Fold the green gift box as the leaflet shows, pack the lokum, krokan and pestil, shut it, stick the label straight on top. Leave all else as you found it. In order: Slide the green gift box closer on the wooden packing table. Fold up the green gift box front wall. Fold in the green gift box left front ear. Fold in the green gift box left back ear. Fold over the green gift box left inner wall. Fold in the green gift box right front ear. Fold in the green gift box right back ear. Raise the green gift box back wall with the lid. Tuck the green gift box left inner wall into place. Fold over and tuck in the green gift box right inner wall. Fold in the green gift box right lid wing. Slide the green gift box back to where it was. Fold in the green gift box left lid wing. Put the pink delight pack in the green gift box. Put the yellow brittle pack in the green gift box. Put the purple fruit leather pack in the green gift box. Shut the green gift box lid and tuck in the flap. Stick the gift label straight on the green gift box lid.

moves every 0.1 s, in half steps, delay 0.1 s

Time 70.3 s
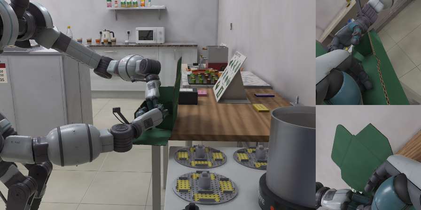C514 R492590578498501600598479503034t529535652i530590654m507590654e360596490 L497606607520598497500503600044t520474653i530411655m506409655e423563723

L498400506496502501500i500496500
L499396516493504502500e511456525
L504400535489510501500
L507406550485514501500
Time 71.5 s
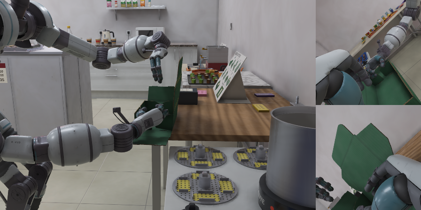C514 R492590578498501600598479503036t529533653i530590654m507590654e360596490 L502566641510593464517534592049t522477653i530408655m506407655e416551741

L527532601478506516500e486514504
L528552591475506519500
L525576567472506521500
L522588543471504518500
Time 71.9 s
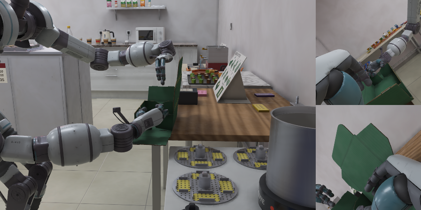C514 R492590578498501600598479503036t529533653i530590654m507590654e360596490 L506572660498586449516551585049t522477653i530408655m506407655e412554743

L516580522476504516500
L512558510484502512500
L507530504
L502516501
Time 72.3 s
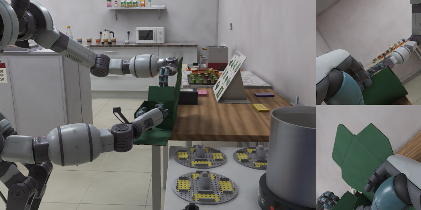C514 R492590578498501600598479503036t529533653i530590654m507590654e360596490 L508585664489576436512565575049t522477653i530408655m506407655e413563735

hold
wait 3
L503502499
L503500499
hold
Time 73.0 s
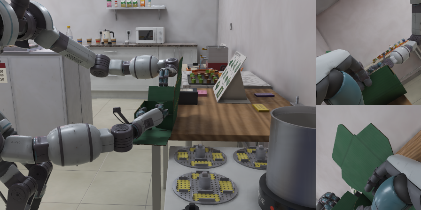C514 R492590578498501600598479503036t529533653i530590654m507590654e360596490 L508585664490576436512564576049t522477653i530408655m506407655e413563735

hold
L502502501
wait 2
L499516489t500496500i500503500m500503500e500500500
L497526476t500495500i500505500m500505500
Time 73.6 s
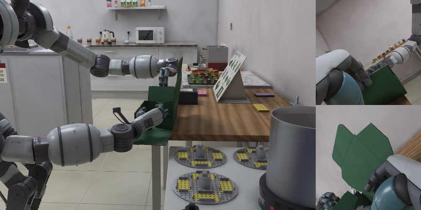C514 R492590578497501600598479503036t529533653i530590654m507590654e360596490 L508585664490577436512564576048t522476653i530408655m506408655e413562735

L496528461t500495500i500505500m500505500
L494516452t499495500i500505500m500505500
L493504443496500501500t499500500i500501500m500501500
L490496440491500501500t500493498i500505499m500503499
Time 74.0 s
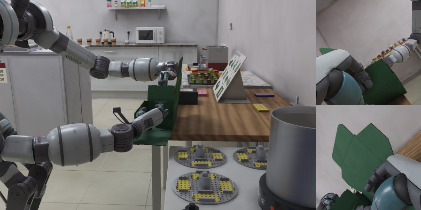C514 R492590578497501600598479503036t529533653i530590654m507590654e360596490 L506589655489576436512565575036t521471653i530414655m506414655e413566733

L492494439489500503500t501485497i500510498m500505499e499520483
L492494439487500502500t502481495i500513497m500507498e500520481
L492496439487500502500t501487497
L492502441489500503500t499511503i500492502m500496502
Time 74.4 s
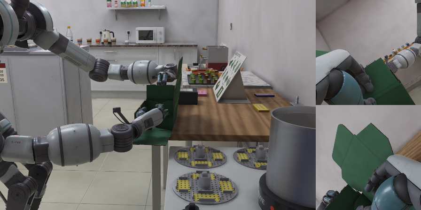C514 R492590578497501600598479503036t529533653i530590654m507590654e360596490 L504587642488570430511571569009t523453649i530427652m506421652e413570729

L492512447m500493503
L495524456500500500500m500493502
L497534470504500499500m500497501
L498540480509500499500t500501500i500497500m500498500
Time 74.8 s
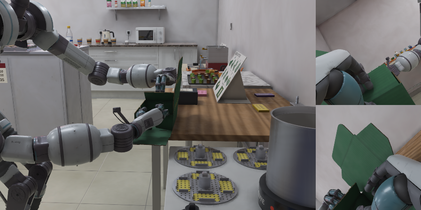C514 R492590578497501600598479503036t529533653i530590654m507590654e360596490 L503590634488569429511572568032t521468653i530416655m506416654e413574725

L500542487518500497500i500499500m500498501e505492506
L500536487525500495500e508482513
L500528487531500495500i500501500e512474514
L500524487535500496500m500501500e515472513
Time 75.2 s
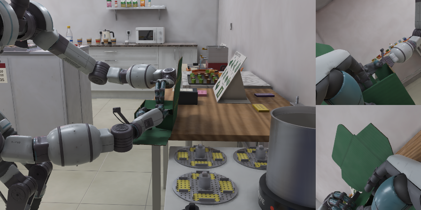C514 R492590578497501600598479503036t529533653i530590654m507590654e360596490 L502596632490579439513562578035t521468653i530414655m506413655e414571726

L500524487537500495500i500503500m500502500e519466514
L501522490540500494500m500503500
L501520490542500492500i500504500
L502516488542500492500m500503499
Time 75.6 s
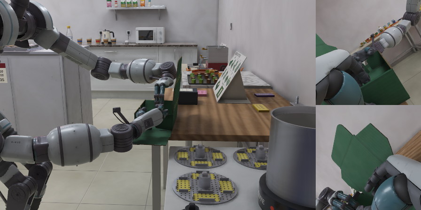C514 R491590578497501600598479503036t529533653i530590654m507590654e360596490 L502600630493592462515539591034t521468653i530415655m506414655e418564728

L501514490540500494500
L501510490540500494500i500503499m500502499
L501508490540500494500
L501504490540500494500
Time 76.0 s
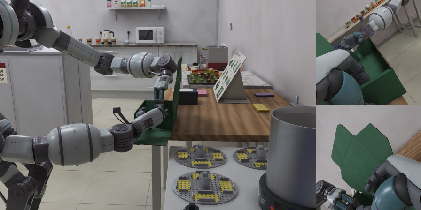C514 R492590578497501600598479503036t529533653i530590654m507590654e360596490 L502602629497599485516515598032t521468653i530417655m506416654e423559728

L501502490538500493500i500501500e534462486
L501502492533500494500i499500500e532464485
L502502494522500497500
L503502499i500499500
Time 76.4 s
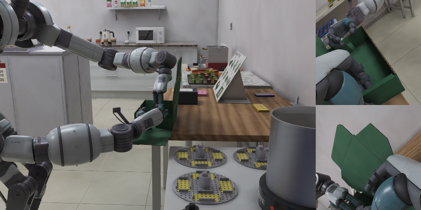C514 R492590578497501600598479503036t529533653i530590654m507590654e360596490 L502602629501599510516490598031t521469653i529417654m506417654e429552725

Lm500499500
hold
hold
hold
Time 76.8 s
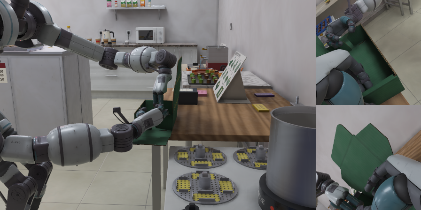C514 R492590578497501600598479503036t529533653i530590654m507590654e360596490 L502602629501599512516488598033t521469653i530416654m506416654e430551724

L502504501504500499500t500496500i500499500m500499500
L503506503507500498500t500494500
L503504503
L503504505t500495499i500504500m500502500
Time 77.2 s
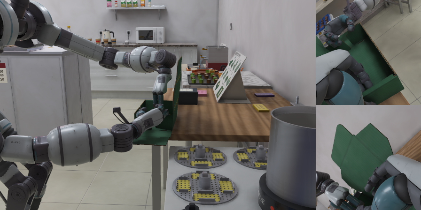C514 R492590578497501600598479503036t529533653i530590654m507590654e360596490 L502602629502599515516485598030t521465654i530415654m506415654e431550724

L505504506t501485495i500512497m500506498
L505504506t503475492i500519495m500510497
L505502506t503475491i500518494m500509497
L503502505t503476491i500518494m501509497
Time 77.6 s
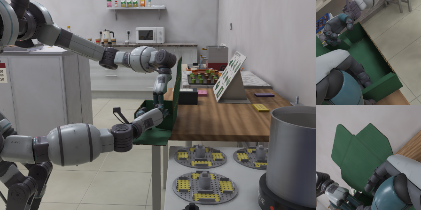C514 R492590578497501600598479503036t529533653i530590654m507590654e360596490 L502603630502599515516485598021t522460652i530419654m506418653e431550724

Li499518494m501509497
L502502501t502479493
hold
L501500496t502482494m500504500
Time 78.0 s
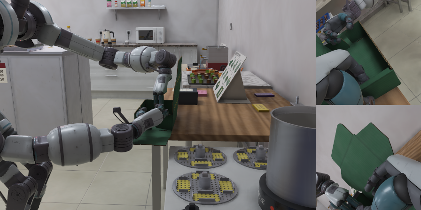C514 R492590578497501600598479503036t529533653i530590654m507590654e360596490 L503603632502599515515485598005t522452650i529427652m507426651e430550725

Lt503482494i500512497m500504500
Li500512496
Lt503480493i500514496m500505499
Lt503479492i500514495m500506498
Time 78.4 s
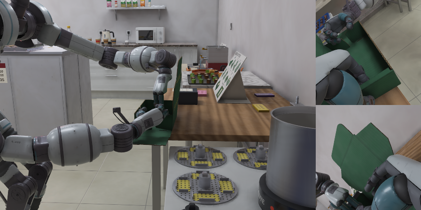C514 R492590578497501600598479503036t529533653i530590654m507590654e360596490 L503603632502599515516485598005t522452651i529428653m506427652e430550725

Li500515495
L502502494t501489496i500507497m500503499
L502504494t500499500i500499500m500499500
Lt500500499
L501506496t500500499i500499500m500498500
Li500499500
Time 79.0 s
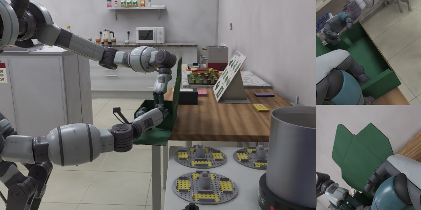C514 R492590578497501600598479503036t529533653i530590654m507590654e360596490 L502603632502599515516485598009t521455651i529426653m506426652e430550725

Lt500499500i500498500m500498500
Lt500504500i500495500m500495500
Lt500511501i500492501m500492501
Lt500514501i500493501
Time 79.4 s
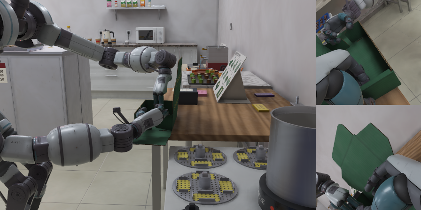C514 R492590578497501600598479503036t529533653i530590654m507590654e360596490 L502603631502599515516485598019t521460651i529421653m506421653e430550725

Lt500509501m500496501
L503500499t500503501i500498501m500498501
L503488499
L502472501
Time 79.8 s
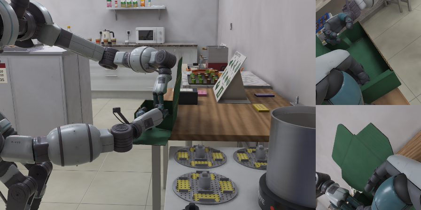C514 R492590578497501600598479503036t529533653i530590654m507590654e360596490 L502603631502599515516485598032t521469653i529417654m506417654e430550725

L503446503496500501500i501499500
L503430503491500503500
L504432508479500506500
L505450510470500507500
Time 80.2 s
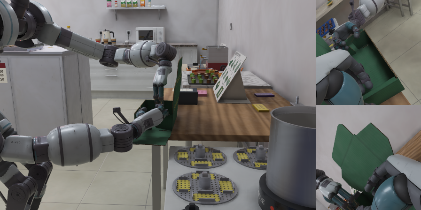C514 R492590578497501600598479503036t529533653i530590654m507590654e360596490 L502590631501600508516492598032t521468653i530416655m506416654e430547727

L507468519464500508500
L506482521462500507500e471520526
L506498527462500507500
L507510530464500508500
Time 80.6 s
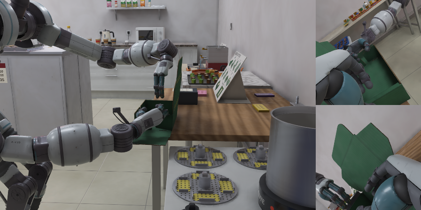C514 R492590578498501600598479503036t529533653i530590654m507590654e360596490 L503584634497598483516517597032t521468653i530416655m506416654e424551732

L509520530467500506500
L509526524471500505500
L506534514480500504500
L503538505487500502500
